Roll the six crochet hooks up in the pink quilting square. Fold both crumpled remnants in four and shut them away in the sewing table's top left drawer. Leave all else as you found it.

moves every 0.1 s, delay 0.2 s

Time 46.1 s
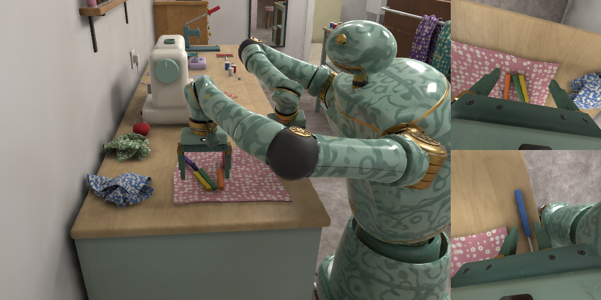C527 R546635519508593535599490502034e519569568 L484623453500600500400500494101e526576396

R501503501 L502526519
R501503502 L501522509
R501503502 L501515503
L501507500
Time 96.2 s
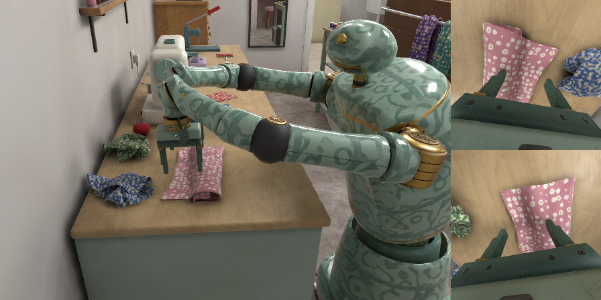C527 R468628501504600500600496505080e512587556 L468626464505600500400505495080e521581418

R499514500500500499496 L497516500500500499496
R500513500 L499514500
R500514500501500500496 L500512500500500500496
R500516500 L499510500
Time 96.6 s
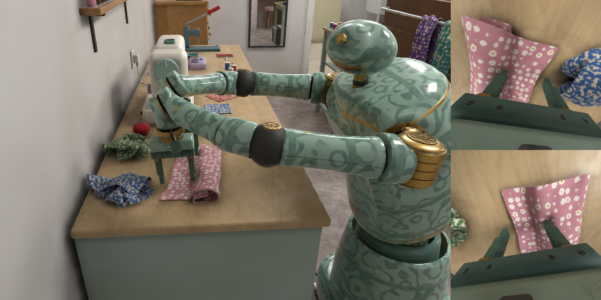C527 R465634501507600500600493505072e511591553 L464635464507600501400507495072e520586424

R499516501501500501496 L498506500500500500496
hold
R498515501501500503496 L499502500500500500496
L499501500
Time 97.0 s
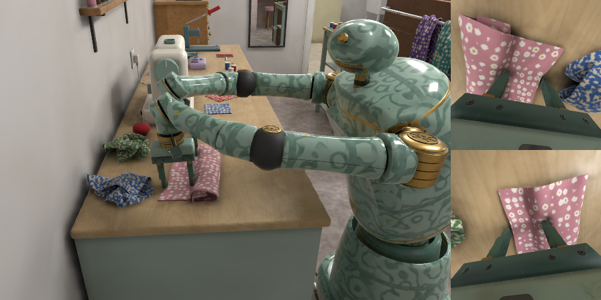C527 R465635501509600500599491506065e511592552 L464638464507600501400507495064e520588424

R498515501500500504496 L499501500500500500496
hold
R499515501501501503494 L499501500500500500494
hold
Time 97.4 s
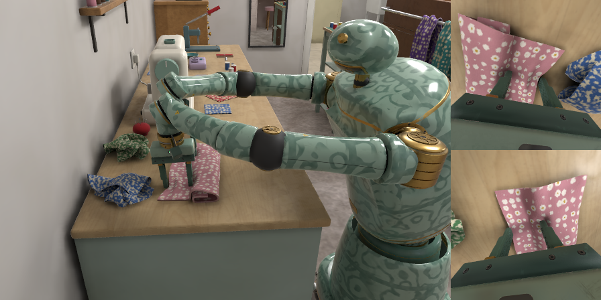C527 R465635501510600499599490506057e511592551 L464638464507600501400507495056e520588424

R500509500500500504494 L500500500500500500494
hold
R501505500500500501494 L500500500500500500494
hold
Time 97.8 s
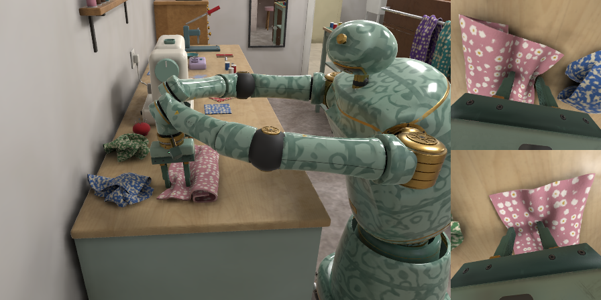C527 R465638501507600500600493506046e511593553 L464638464507600501400507495044e520588423

R500505501500500500494 L499501500500500500494
hold
R500505501500500500494 L500501500500500500494
hold
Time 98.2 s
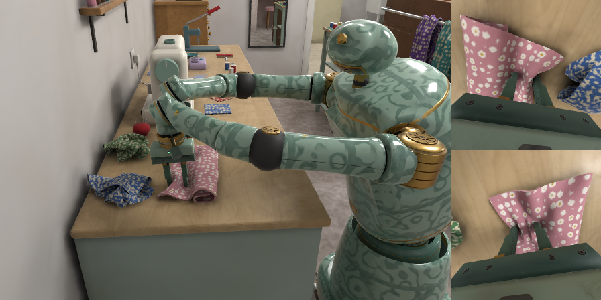C527 R465638501507600500600493506034e511593553 L464638464507600501400507495032e520588423

R500505501501500500494 L500501500500500500494
hold
R499505501500500500494 L499501500499500500494
hold
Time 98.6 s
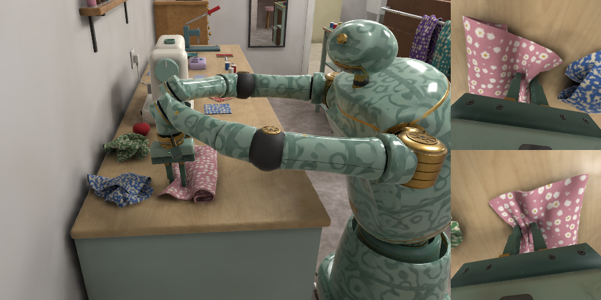C527 R465637501507600500600493506023e511593553 L464638464507600501400507495020e520588423

R499505501500500501494 L499501500500500501495
R499505501501500501500
R499505501501500501496 L500501500500500500497
hold
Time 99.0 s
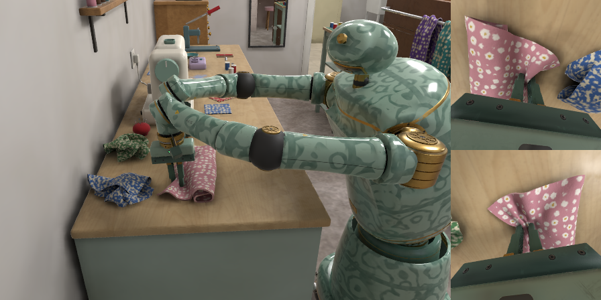C527 R465637501507600500600493506013e511593553 L464638464507600500400507495010e520588424

R499505501500500500497 L499502500500500500497
hold
hold
L500501500
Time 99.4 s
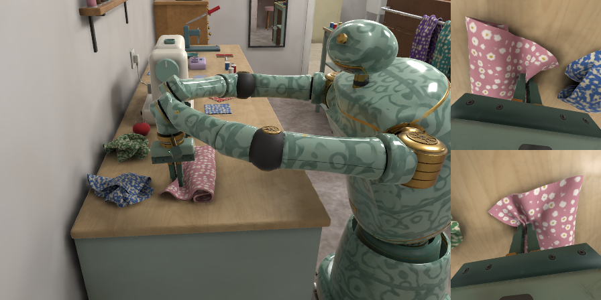C527 R465637501507600500600493506007e511593553 L464638464507600500400507495004e520588423

R500505501501500501497
R500505501501500501504 L500502500500499500504
R500505501 L501501500
R501505501
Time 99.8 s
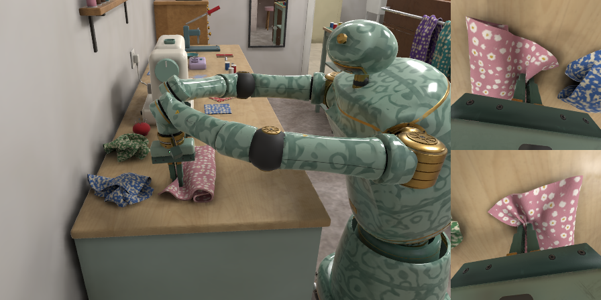C527 R465637501507600500600493506007e511593553 L464638464507600500400507495004e520588423

hold
R501505501 L501501500
hold
R502505501 L501501500
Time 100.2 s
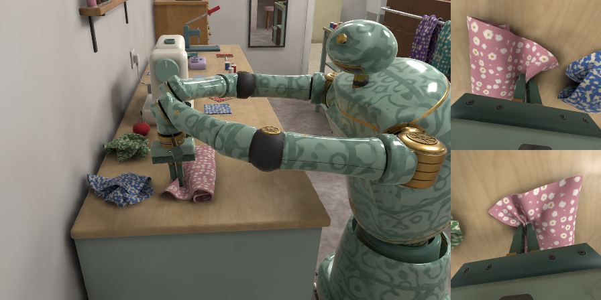C527 R465637501507600500600493506007e511593553 L464638464507600501400507494005e520588423

L501501500
R502504501
hold
hold
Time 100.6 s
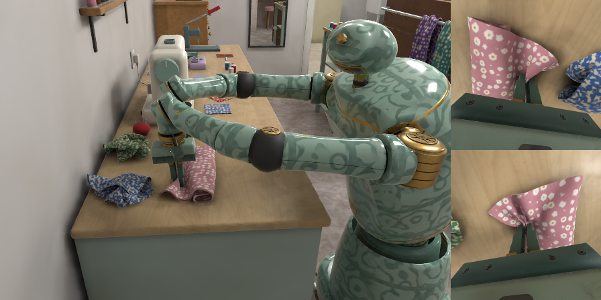C527 R466637501506600500600494506007e511593554 L464638464507600501400507494005e520588422

hold
R502497501500500500500 L502493500
R503488501500500501500 L504485500500500501500
R504482500500500502500 L505480500500500502500e502485493
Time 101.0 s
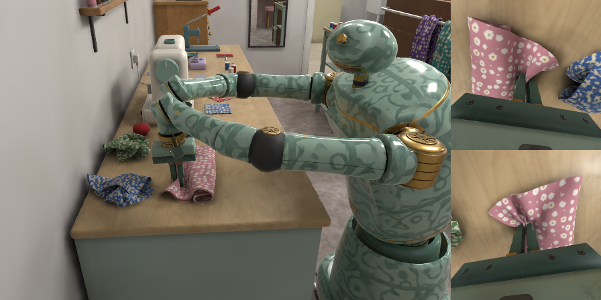C527 R466637501506600500600494506007e511593554 L464638464507600501400507494005e520588422

R504478500500500502500 L506479500500501502500
R503479500500500502500 L505479499500500502500
R502480500 L504480500500500502500
R502480500500500501500 L503480500
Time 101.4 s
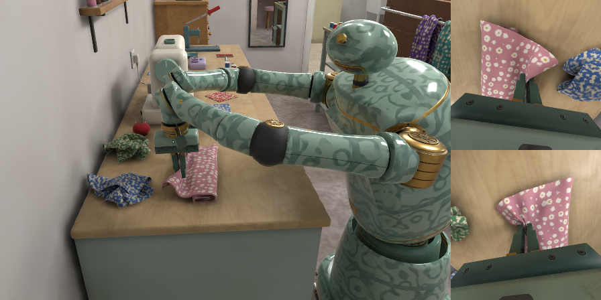C527 R467630501504600500600496506007e512589555 L466630464504600501400504495005e520583419

R502479500500500502500 L502480500499500501500
R502479500 L502480500499500501500
R502480500500500501500 L502480499500500502500
R502480500500500501500 L502479500
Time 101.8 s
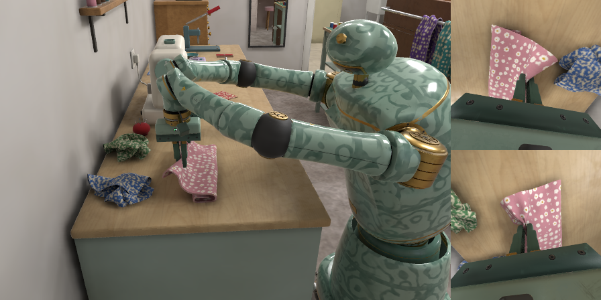C527 R467622501502600500600498506007e512584556 L467621464502600500400502494005e521578419

R502481500 L502481500500500501500
R501487500500500501500 L501488500
R501495500
hold
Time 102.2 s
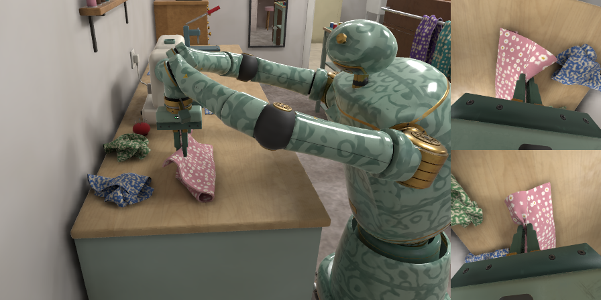C527 R468614501501600500600499506007e513578555 L468614464500600500400500494005e522573419

L501499501500500501500
hold
L501499500
hold
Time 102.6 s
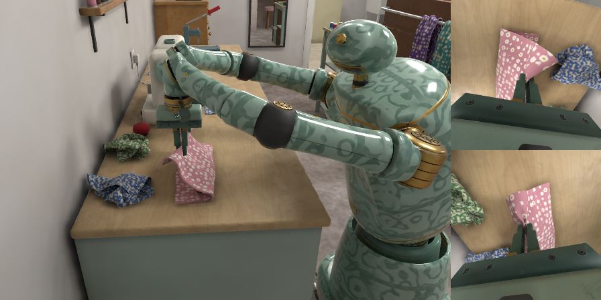C527 R468614501500600500600500506007e513578555 L467613464500600500400500494005e522573419

hold
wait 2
R512493500500500502500 L512494500500500502500
R524487500500500504500 L525488499500500503500
R531484500500500505500 L533485499500500504500
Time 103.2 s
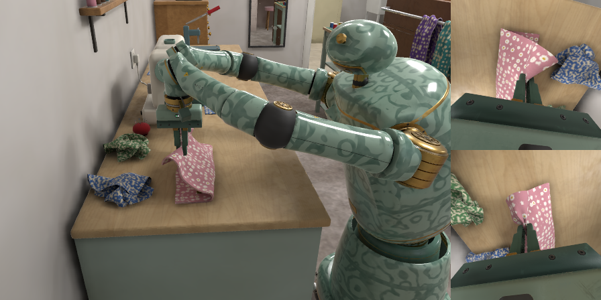C527 R468614501500600500600500506007e513578555 L468613464500600500400500494005e522573419

R532487500499500504500 L533487499499500504500
R532493500499500503500e506496518 L533493500499500503500
R533497500500500503500 L533497500500500503500
R533502500500500503500 L534501499500500503500
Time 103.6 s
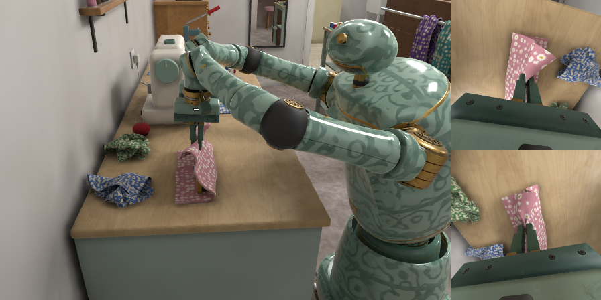C527 R477609501494600500600506506007e516574563 L477609464495600500400495494005e525568408

R533506500500500503500 L534505499500500503500
R533509500500500502500 L534508500500500503500
R532510500500500502500 L533510500500500502500
R530513500500501502500 L531513499500500502500
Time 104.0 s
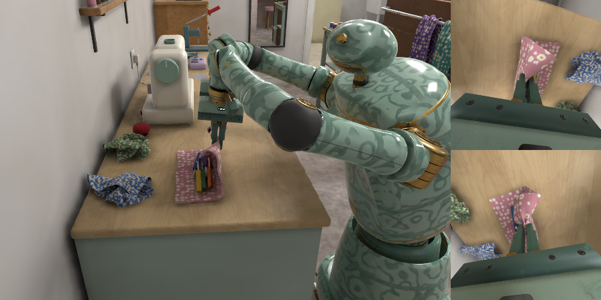C527 R492609501488599499599512506007e519573570 L492609464489599499401489494005e529565400

R529516500500500502500 L530516499500500502500
R527519500500500501500 L528519499
R526521500500500501500 L526521500500500501500
R525522500500500501500 L526522500
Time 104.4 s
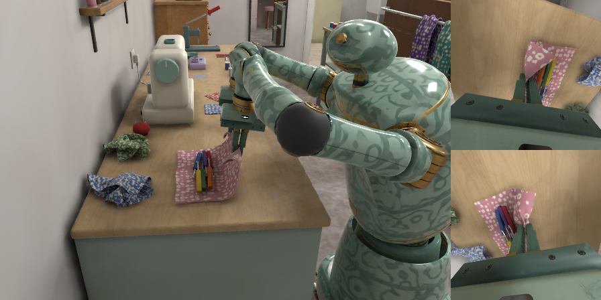C527 R504615501485599499599515506007e520573574 L505614464485599499401485494005e531565395

R524522500500500501500 L525521500500500501500
R522520500500500501500e497511499 L523520499500500501500
R519518500 L519519499
R516516500 L516516500
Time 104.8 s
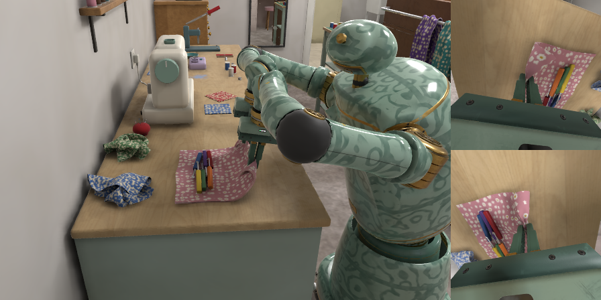C527 R515624501483599499598517505007e520576575 L515623464483599499402483494005e531567393

R515515500 L515515500
R514514500 L515514500
R513513500 L513513500
R508508500 L509508500
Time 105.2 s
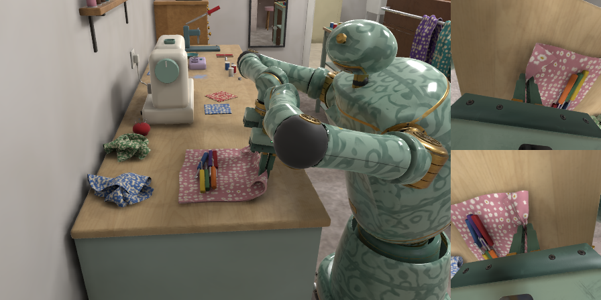C527 R521631501483599499598517505007e518580574 L521630464483599499402483494005e530569393

hold
hold
hold
hold
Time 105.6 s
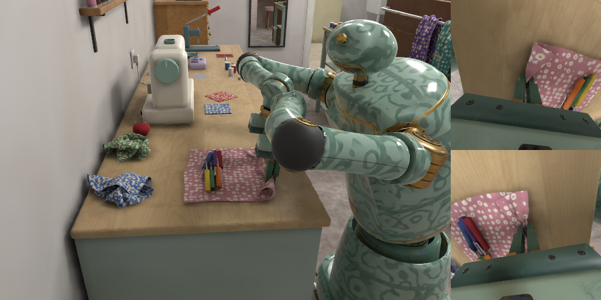C527 R525635501483599499598517506007e518582573 L526635464483599499402483494005e529571393

R502500500500500500517 L502500500500500501519
R503500500 L503500500
R503499500 L504499500
R503499500 L504499500
hold
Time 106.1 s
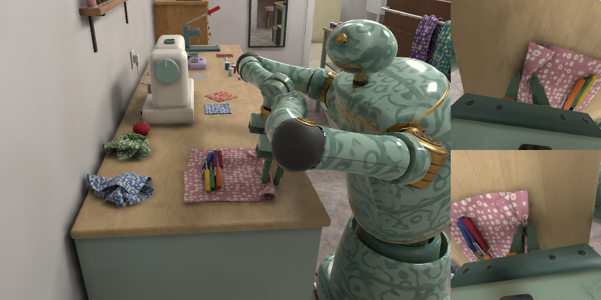C527 R525635501483599499598517506007e518582573 L526635464482598499402482494024e529571393

hold
hold
hold
hold
R508501500500500494500 L508501500500500494500
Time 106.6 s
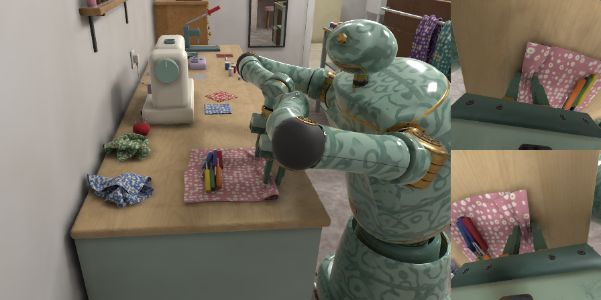C527 R526635501483599499598517506024e518582573 L527635464482598499402482494024e529570394

R515502500501500489500 L516502500500500488500
R518502500501500489500 L519502500500500488500
R518501500500500491500 L518501500500500491500
R518501501500500493500 L518500500501500493500
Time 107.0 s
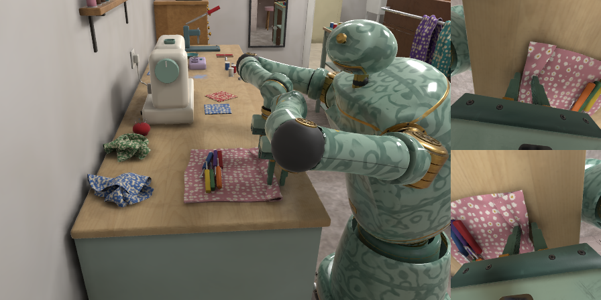C527 R529636501493600500600507506024e518582573 L531635464493600499400493494024e529571393

R517499501500500494500 L516499500501500494500
R514493500500500495500 L513494499500500495500
R510487499500500496500e500495499 L510488500500500496500
R503482499 L504482500
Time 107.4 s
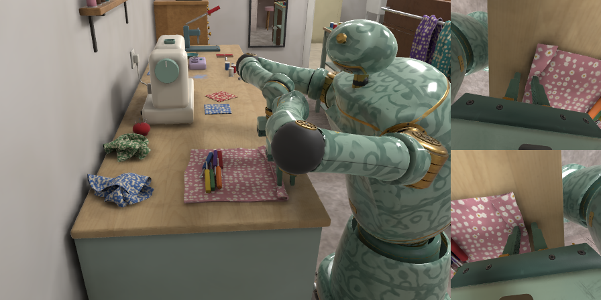C527 R537636502503600500600497506024e517582573 L538635464502600500400502494024e529572393

R495481500 L495480500
R481481500 L480481500
R467482501500500501500 L466483501499500501500
R457484501500500502500 L456485500499500502500
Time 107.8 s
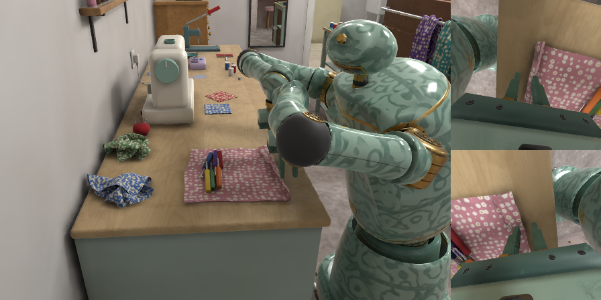C527 R537630502505600500600495506024e518579573 L538629464505600501400505494024e530568392

R454485501 L454485501500500503500
R454486500500500502500 L454486500
R453487500500500503500 L454486500500500502500
R452486500e496501491 L452486501499500503500
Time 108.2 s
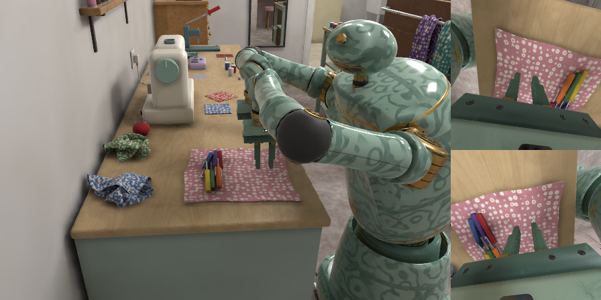C527 R521623502504600500600496506024e519576574 L522622464503600500400503494024e531567393

R456487500500500503500e496500490 L455487501
R473492500e497501493 L472492501500500502500
R490497500
R499499500 L500499500
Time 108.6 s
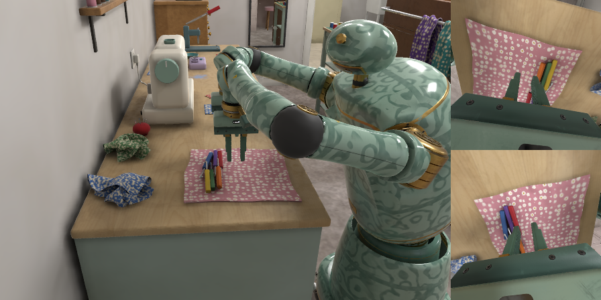C527 R500617502501600499600499506024e518576571 L501616464501600500400501494024e529567397

hold
R498500500500500500520 L498500500500500501520
R487505500 L486505501500500500500
R475511500501500499500 L473510501500500499500
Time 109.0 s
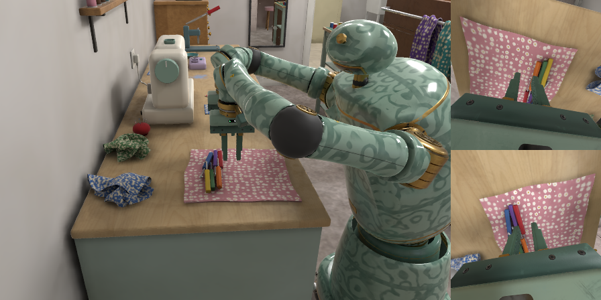C527 R499617501500600500600500506024e518576571 L500616464500600500400500494024e529567398

R467515501 L465514501
R467515500500500499500 L464513500500500499500
R468514500500500499500 L465513500500500499500
R470515500500500498500 L466514500500500499500
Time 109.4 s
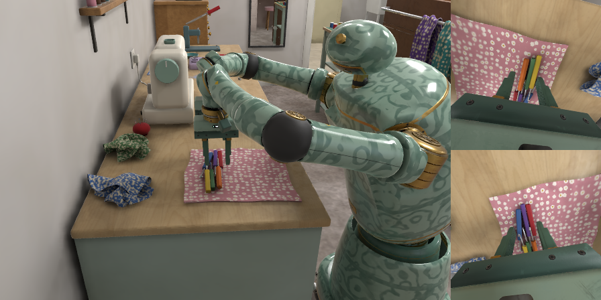C527 R488621502502600500600498506044e516580568 L489621464502600500400502494044e526571402

R475517500500500498500 L470516500500500498500
R481518500500500498500 L477517501501500498500
R488518500500500499500 L486518501500500499500
R493518500 L492519500500500500500
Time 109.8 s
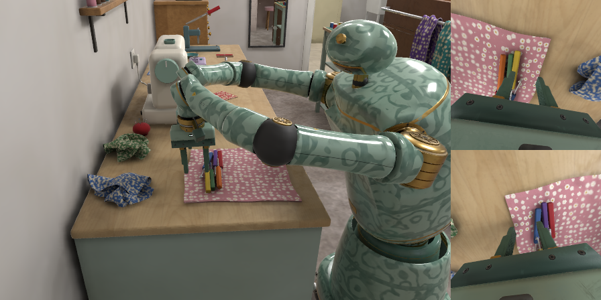C527 R476628501506600500600494506044e513586562 L476627464506600500400506494044e522578410

R498517500500500500500 L497518500500500500500
R500514500 L499515500
R501511500 L500512500
R501508500 L501509500
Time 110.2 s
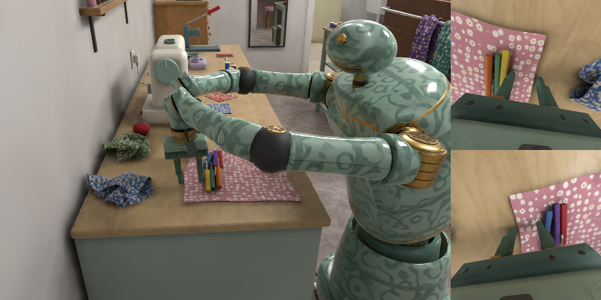C527 R474636501507600500600493506044e512591559 L473635464507600500400507494044e521584414

L501504500
R501501500
hold
hold
R501501500500500500494 L501500500500500500494
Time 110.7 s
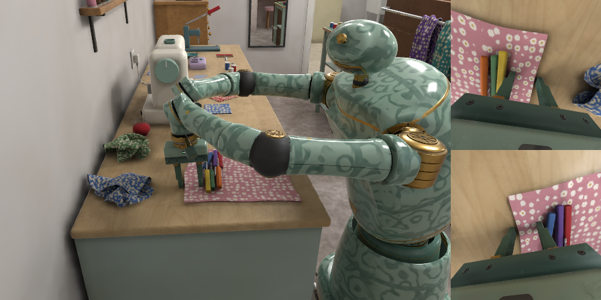C527 R474638501507600500600493506044e512593560 L472638464507600500400507494044e520586413

R502501500 L502500500
R503501500 L503500500500500500494
L503500500
R504501500 L502500500500500500494
R503501500500500499494 L502500500
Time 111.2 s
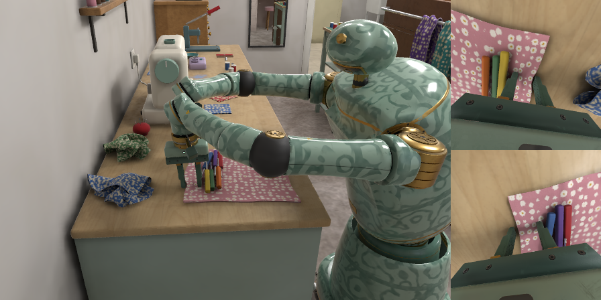C527 R474638501506600500600494506044e513593560 L473638464507600500400507494033e520586413

R503501500 L502500500500500500494
R503501500500500500494 L502500500
L502501500500500500494
R502501500500500500494 L503501500
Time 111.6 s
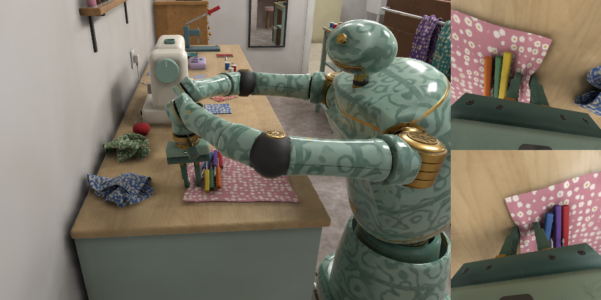C527 R475638501507600500600493506032e513593560 L474638464507600500400507494021e520586412

R502501500 L503500500500500500495
R502501500500500500494
R502501501 L501500500500500500497
R501501501500500500496
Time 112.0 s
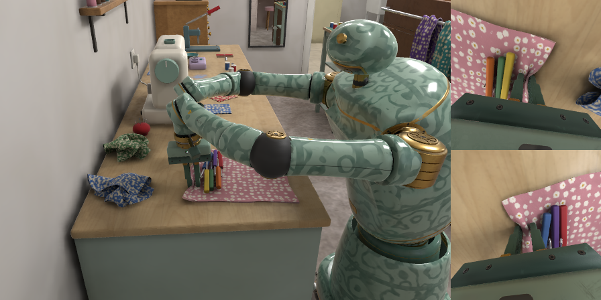C527 R475638501507600500600493506020e513593561 L475638464507600501400507494011e521586412

L501500500500500500497
R500501500501500500497
L500501499500500500497
hold
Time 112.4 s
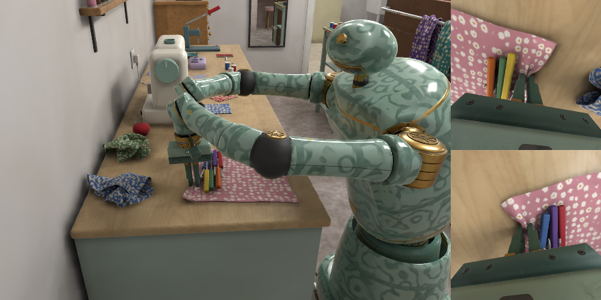C527 R476638501507600500600493506010e513593561 L475638464507600501400507494006e521586412

hold
R501502501500500500497
R501501501500500501504 L500500500499500501500
R502497501500501504504 L503497500499500504504
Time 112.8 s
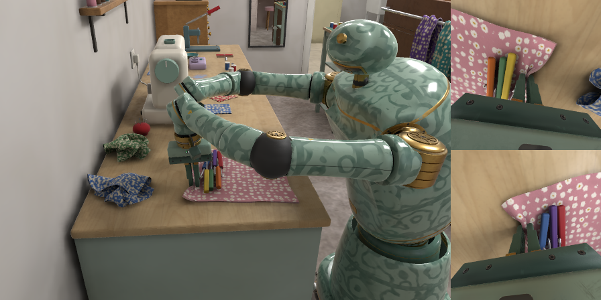C527 R476638501507600501600493506008e513593561 L475638464507600501400507494005e521586411

R504493501500501507504e502501509 L506492499499500506500
R505489500499500508500 L508489499500500507500
R506488500499500509504 L509488500500501508500
R506488501500500510500 L509489500500501509500
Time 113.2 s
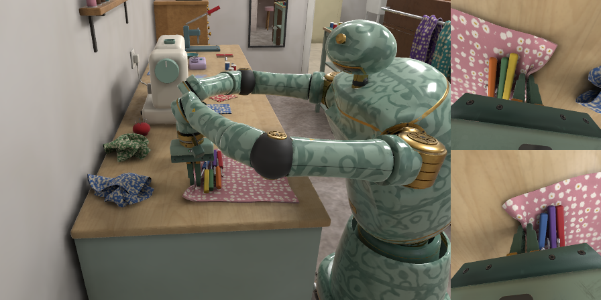C527 R476637501504600500600496505006e513593563 L475637464504600500400504494005e521584409

R508488501500500512500 L510489499499500510500
R509489500500500513500 L510490499499500512500
R510489500499500514500 L511490499499500514500
R511490500499500514500 L511491500499500514500
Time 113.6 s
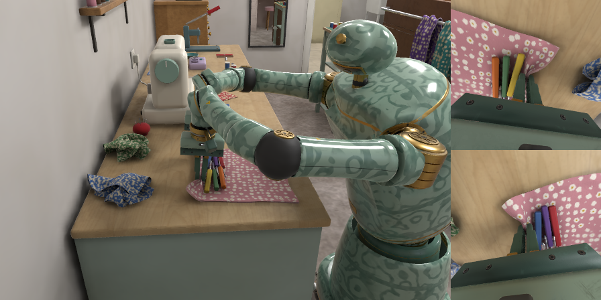C527 R479632501487599499599513506005e515592568 L479632464490599500401490494005e523581403

R511491500499500514500 L512491500499500514500
R512493500500500514500 L512492499499500515500
R512494500500500515500 L513493499500500516500
R512496501500500516500 L513495499499500517500
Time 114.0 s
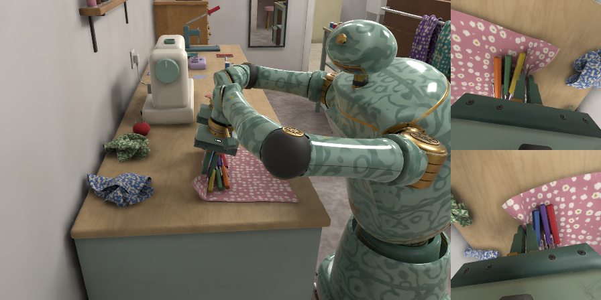C527 R483628501467594497594533505005e517590573 L484628464470595498405470494005e525577398

R512498501500500517500 L513497500498500517500
R512499501499500515500 L512499500499500516500
R512500500499500513500 L512500500499500515500
R510501500500500511500 L511501499499500512500
